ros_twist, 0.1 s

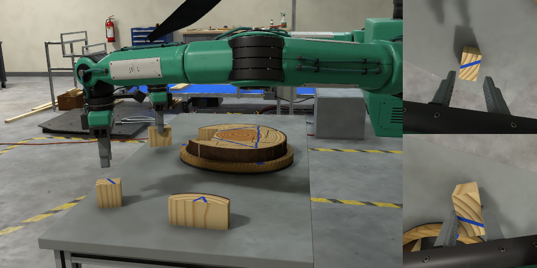R 774 29 73, 0 0 -100, 49 -87 0, 36. L 742 446 109, -1 0 -100, -40 92 0, 44. Camera 243 1321 441, 28 -92 -27, -96 -28 -3

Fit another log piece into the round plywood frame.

right_twist: {linear: {x: -0.109, y: 0.031, z: 0.170}, angular: {x: 0.22, y: 0.16, z: 1.21}}
right_gripper: {position: 0.026}
left_twist: {linear: {x: 0.000, y: 0.001, z: 0.000}, angular: {x: 0.00, y: 0.00, z: 0.00}}
left_gripper: {position: 0.044}
